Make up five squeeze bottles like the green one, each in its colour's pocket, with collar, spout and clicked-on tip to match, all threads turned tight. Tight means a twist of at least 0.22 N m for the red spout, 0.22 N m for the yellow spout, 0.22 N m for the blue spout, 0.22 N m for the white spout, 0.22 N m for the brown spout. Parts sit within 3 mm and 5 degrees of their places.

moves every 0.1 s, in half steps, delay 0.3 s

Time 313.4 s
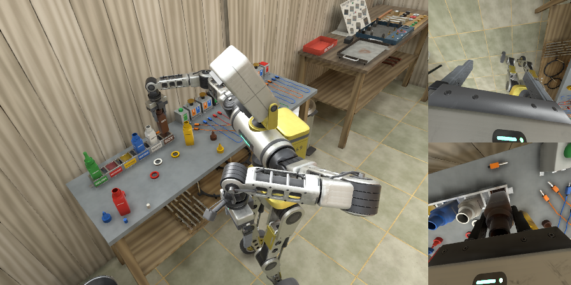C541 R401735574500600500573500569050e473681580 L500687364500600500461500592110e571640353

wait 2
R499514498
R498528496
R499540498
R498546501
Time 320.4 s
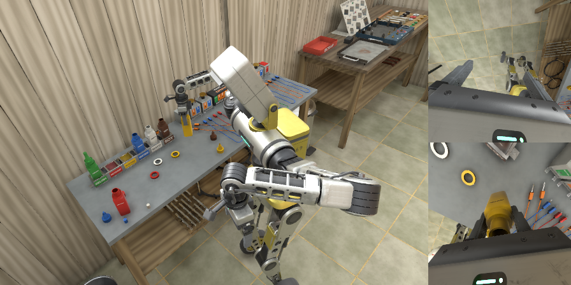C541 R438735565500600500496500600049e506674587 L500687364500600500461500592110e571641353

B499500505
B499500519
L502500499 B500500534
R499500498 B501500539
B500500530
B502500514
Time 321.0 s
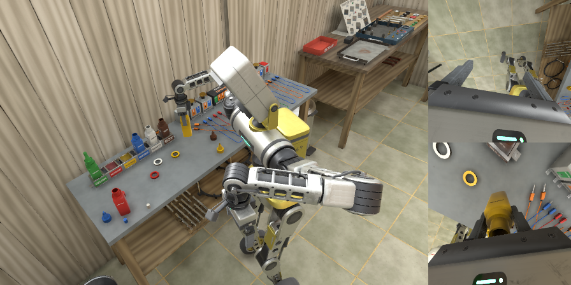C541 R434735562500600500492500600049e501674585 L504687363500600500457500590110e577641355

B512500505
L498500501 B527500507
B542500514
R495500496502500499500 B550501518
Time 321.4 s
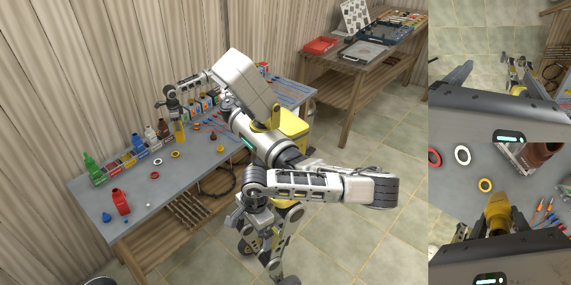C541 R427735553500600500485500599049e492674582 L512687360499600500451500587110e582641356

B552501519
B546501516
B533500512
B516500506
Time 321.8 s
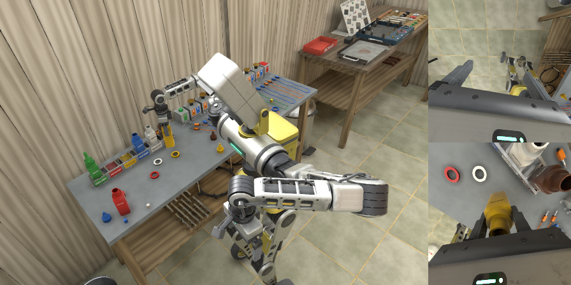C541 R408735539500600500481500598049e469674569 L500688350500600500447500585110e571641348

hold
hold
hold
hold
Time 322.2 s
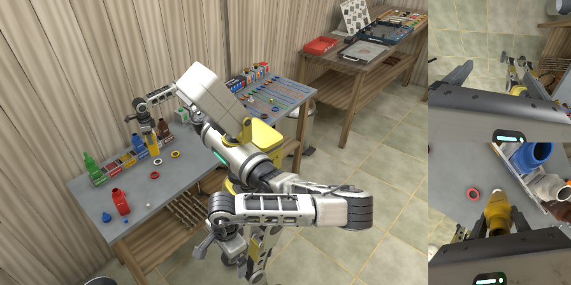C541 R395735529500600500478500598049e459674563 L493688342500600500445500583110e565641344

hold
L500500500
hold
R500500500
